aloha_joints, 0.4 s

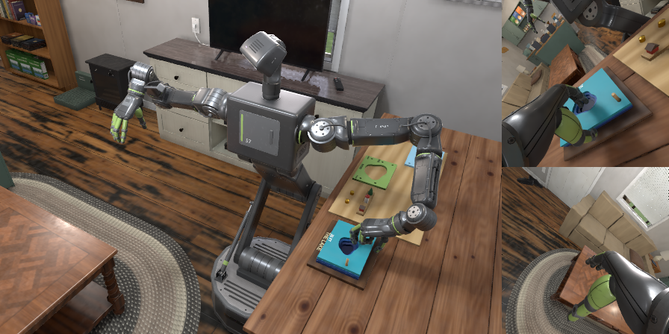R joints -33 72 77 130 89 -98 23, 299 -418 1090, 0 0 -100, 100 0 0, 96, tips 15 -12 123, 21 106 124, 4 106 125, -13 107 122, -28 104 102. L joints 53 114 -81 104 142 -75 -119, 197 469 903, 5 -8 -100, 0 100 -8, 54, tips 15 -14 124, 23 -84 125, 7 -83 125, -10 -42 59, -22 -40 54. Torso joints 398. Base. Camera 1149 566 1829, -71 -40 -58, -51 86 2
[0.924, 1.989, -1.422, 1.807, 2.480, -1.302, -2.082, 0.57, 0.015, -0.014, 0.124, 0.023, -0.084, 0.125, 0.007, -0.083, 0.125, -0.010, -0.042, 0.059, -0.022, -0.040, 0.054, -0.581, 1.255, 1.339, 2.270, 1.553, -1.712, 0.395, 1.00, 0.015, -0.012, 0.123, 0.021, 0.106, 0.124, 0.004, 0.106, 0.125, -0.013, 0.107, 0.122, -0.028, 0.104, 0.102, 0.398, 0.000, 0.000, 0.000]

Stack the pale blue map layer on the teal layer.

[0.939, 2.035, -1.332, 1.827, 2.496, -1.380, -2.012, 0.57, 0.015, -0.011, 0.124, 0.023, -0.082, 0.125, 0.007, -0.082, 0.125, -0.010, -0.042, 0.064, -0.021, -0.039, 0.059, -0.581, 1.255, 1.339, 2.270, 1.553, -1.712, 0.395, 1.00, 0.015, -0.012, 0.123, 0.021, 0.106, 0.124, 0.004, 0.106, 0.125, -0.013, 0.107, 0.122, -0.028, 0.104, 0.102, 0.398, 0.000, 0.000, 0.000]
